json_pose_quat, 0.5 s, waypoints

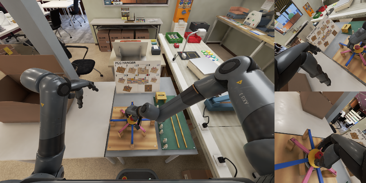R 453 38 123, 4 3 -100, 63 77 5, 37, tips 17 20 123, 26 73 125, 6 73 125, -13 40 66. L 459 254 342, -1 0 -100, -94 34 1, 96, tips 17 13 122, 29 -106 123, 6 -107 125, -18 -107 121. Base. Head 0 49. Camera 128 0 759, 66 0 -75, 0 -100 0
{"right": {"position": [0.453, 0.038, 0.123], "rotation": [0.014, 0.336, 0.941, 0.023], "gripper": 0.037, "thumb": [0.017, 0.020, 0.123], "index": [0.026, 0.073, 0.125], "middle": [0.006, 0.073, 0.125], "ring": [-0.013, 0.040, 0.066]}, "left": {"position": [0.459, 0.254, 0.342], "rotation": [0.003, 0.576, -0.817, -0.005], "gripper": 0.096, "thumb": [0.017, 0.013, 0.122], "index": [0.029, -0.106, 0.123], "middle": [0.006, -0.107, 0.125], "ring": [-0.018, -0.107, 0.121]}, "base": [0.000, 0.000, 0.000], "head": [-0.001, 0.848]}

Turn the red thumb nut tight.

{"right": {"position": [0.454, 0.034, 0.122], "rotation": [-0.003, -0.231, 0.973, 0.022], "thumb": [0.017, 0.020, 0.124]}, "left": {"rotation": [0.003, 0.576, -0.817, -0.006]}}
